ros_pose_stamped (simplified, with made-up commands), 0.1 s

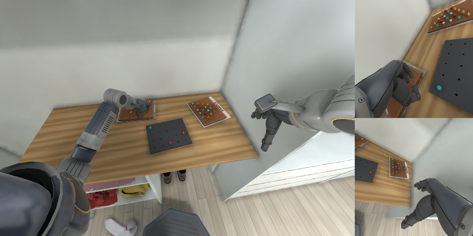R 390 -181 297, 0 0 -100, 100 2 0, 96, tips 15 -12 123, 21 106 124, 4 106 125, -13 107 122, -28 104 102. L 567 291 71, 0 0 -100, -97 24 0, 11, tips 17 -28 106, 17 -66 108, 6 -43 74, -10 -40 66, -21 -39 60. Base. Camera 110 15 619, 65 13 -75, 19 -98 0
right_pose: {position: {x: 0.3897, y: -0.1806, z: 0.2973}, orientation: {x: -0.701, y: -0.713, z: 0.000, w: 0.002}}
right_gripper: {position: 0.0960}
right_thumb: {thumb_x: 0.0149, thumb_y: -0.0121, thumb_z: 0.1231}
right_index: {index_x: 0.0211, index_y: 0.1057, index_z: 0.1242}
right_middle: {middle_x: 0.0039, middle_y: 0.1063, middle_z: 0.1253}
right_ring: {ring_x: -0.0125, ring_y: 0.1067, ring_z: 0.1216}
right_little: {little_x: -0.0282, little_y: 0.1044, little_z: 0.1022}
left_pose: {position: {x: 0.5674, y: 0.2909, z: 0.0712}, orientation: {x: -0.617, y: 0.787, z: 0.001, w: 0.002}}
left_gripper: {position: 0.0111}
left_thumb: {thumb_x: 0.0173, thumb_y: -0.0284, thumb_z: 0.1063}
left_index: {index_x: 0.0174, index_y: -0.0659, index_z: 0.1077}
left_middle: {middle_x: 0.0061, middle_y: -0.0431, middle_z: 0.0744}
left_ring: {ring_x: -0.0096, ring_y: -0.0400, ring_z: 0.0662}
left_little: {little_x: -0.0212, little_y: -0.0389, little_z: 0.0596}
base: {forward: 0.0000, left: 0.0000, turn_left: 0.000}

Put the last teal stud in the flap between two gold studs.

right_pose: {position: {x: 0.3897, y: -0.1805, z: 0.2971}, orientation: {x: -0.701, y: -0.713, z: -0.001, w: 0.002}}
left_pose: {position: {x: 0.5488, y: 0.2750, z: 0.0646}, orientation: {x: -0.674, y: 0.739, z: 0.003, w: -0.001}}
left_gripper: {position: 0.0116}
left_thumb: {thumb_x: 0.0173, thumb_y: -0.0285, thumb_z: 0.1061}
left_index: {index_x: 0.0174, index_y: -0.0658, index_z: 0.1076}
left_middle: {middle_x: 0.0061, middle_y: -0.0432, middle_z: 0.0738}
left_ring: {ring_x: -0.0097, ring_y: -0.0400, ring_z: 0.0658}
left_little: {little_x: -0.0206, little_y: -0.0390, little_z: 0.0591}
